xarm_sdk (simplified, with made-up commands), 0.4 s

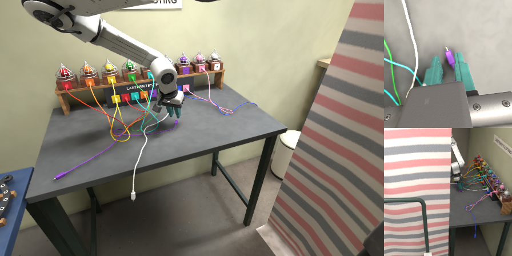R 684 -40 873, 29 -24 -93, -64 -77 0, 22. Base. Camera -33 187 1309, 76 -33 -56, -39 -92 1
arm.set_servo_cartesian([684.5, -39.6, 873.4, -180.0, -22.0, -40.0])
arm.set_gripper_position(198)
base.move(0.0, 0.0, 0.0)

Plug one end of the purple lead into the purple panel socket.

arm.set_servo_cartesian([681.7, -39.8, 847.8, -180.1, -22.0, -30.7])
